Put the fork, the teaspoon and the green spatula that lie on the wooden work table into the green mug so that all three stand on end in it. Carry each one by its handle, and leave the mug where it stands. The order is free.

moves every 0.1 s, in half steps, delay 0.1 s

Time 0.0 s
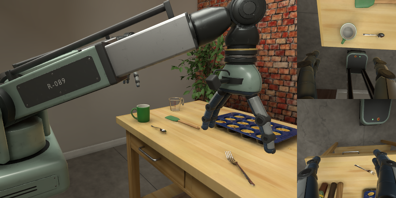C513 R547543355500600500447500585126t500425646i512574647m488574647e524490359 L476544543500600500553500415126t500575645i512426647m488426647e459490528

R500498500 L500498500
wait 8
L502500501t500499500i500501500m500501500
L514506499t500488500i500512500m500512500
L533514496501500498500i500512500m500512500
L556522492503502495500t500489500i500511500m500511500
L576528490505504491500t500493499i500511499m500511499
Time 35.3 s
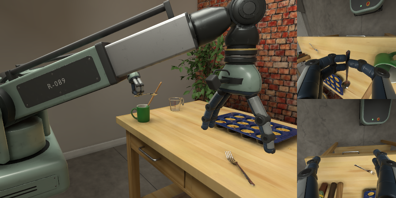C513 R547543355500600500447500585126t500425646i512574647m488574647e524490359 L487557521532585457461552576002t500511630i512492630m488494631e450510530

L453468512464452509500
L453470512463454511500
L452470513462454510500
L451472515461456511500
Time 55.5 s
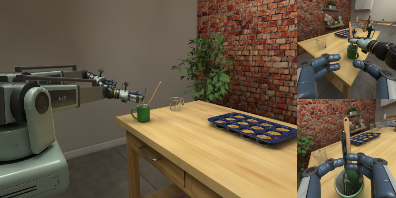C513 R494567550599515505503516401004t500487630i512508630m488507630e431553522 L443555584588529462460503408026t500522629i512479631m488479631e386536582

Rt500494500i500508501m500508501
Rt500497500
Rt500499499i500504500
Rt500501499m500502500
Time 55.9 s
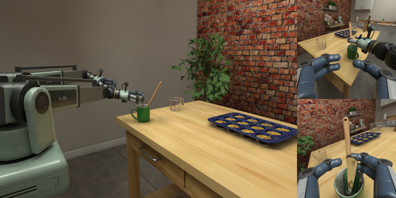C513 R494567549599515505503516401017t500481630i512516631m488515630e431553521 L443555584588529462460503408026t500522629i512479631m488479631e386536582

hold
hold
hold
R488492497t500489501i500512500m500512500
R473484495
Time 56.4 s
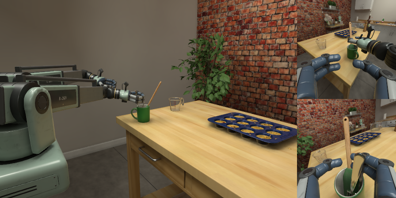C513 R494567549599515505503516401017t500482629i512516631m488516630e431553521 L443555584588529462460503408026t500522629i512479631m488479631e386536582

R455470489
R448456482502500501500i500504500m500504500
R453434469509500501500
R467416454516500500500t500499499
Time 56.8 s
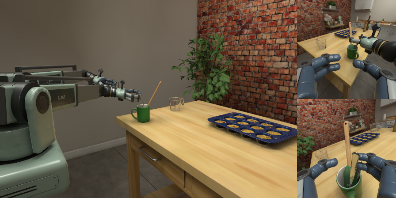C513 R487562548599515505503517401039t500471630i512528631m488528630e424547519 L443555584588529462460503408026t500522629i512479631m488479631e386536582

R488408442521500501500
R509406435523500500500
R520416440521502501500
R522428448519502500500
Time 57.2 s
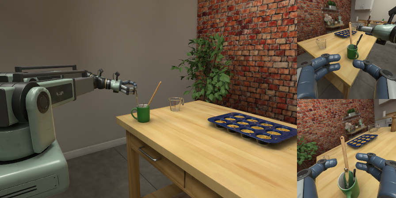C513 R485546539599515507503528404040t500471629i512528631m488528630e423534508 L443555584588528462460503408026t500522629i512479631m488479631e386536582

R518444459
R514458469507500500500
R510474480
hold
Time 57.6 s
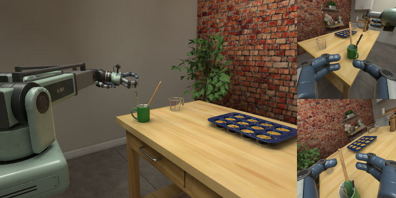C513 R487538533599514508502534406040t500471629i512528631m488528630e425529503 L443555584588529462460503408026t500522629i512479631m488479631e386536582

hold
hold
R501498498
hold
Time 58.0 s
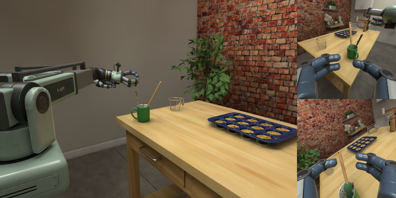C513 R488537531599514508503535406040t500471629i512528631m488528630e425528501 L443555584588529462460503408026t500522629i512479631m488479631e386536582

hold
hold
hold
hold
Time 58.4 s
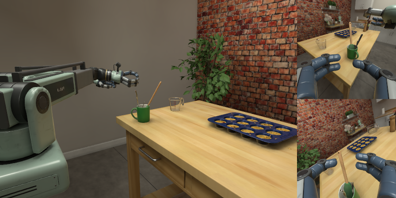C513 R488537532599514508502535406040t500471629i512528631m488528630e425528501 L443555584588529462460503408026t500522629i512479631m488479631e386536582

hold
hold
hold
hold
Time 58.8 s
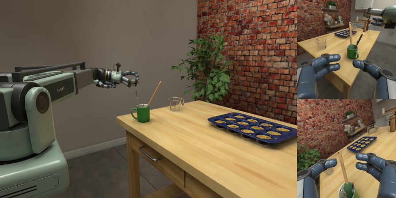C513 R488537532599514508502535406040t500471629i512528631m488528630e425528501 L443555584588529462460503408026t500522629i512479631m488479631e386536582

done
